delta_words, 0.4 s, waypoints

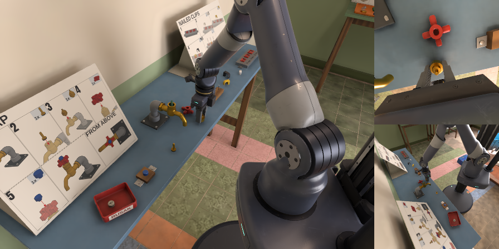R 93 663 797, 0 100 0, 50 0 87, 30. Camera 686, 4 66 75, 100 -6 0

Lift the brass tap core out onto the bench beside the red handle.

R down 3 tipaway 0 open 11
